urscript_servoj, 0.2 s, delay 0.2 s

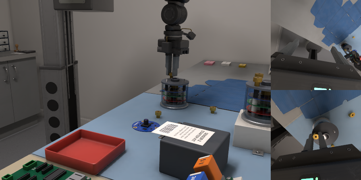R joints 94 38 -125 106 -58 -6 -78, 475 -302 938, 0 0 -100, 80 -60 0, 18. L joints 121 -4 -128 57 -75 47 146, 626 90 1248, 0 0 -100, 0 -100 0, 110. Torso joints 862. Base. Camera 515 -1281 1130, -17 95 -26, 98 18 1
servoj([1.6350, 0.6693, -2.1783, 1.8490, -1.0106, -0.0973, -1.3628]) # right
rq_move(214) # right
servoj([2.1194, -0.0676, -2.2266, 0.9949, -1.3081, 0.8272, 2.5560]) # left
rq_move(0) # left
set_torso([0.862])
set_base([0.000, 0.000, 0.0000])

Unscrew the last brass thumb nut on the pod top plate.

servoj([1.6227, 0.6756, -2.1571, 1.8472, -1.0270, -0.1041, -2.3544]) # right
rq_move(225) # right
servoj([2.1189, -0.0689, -2.2274, 0.9926, -1.3090, 0.8278, 2.5549]) # left
set_base([0.000, 0.000, 0.0001])
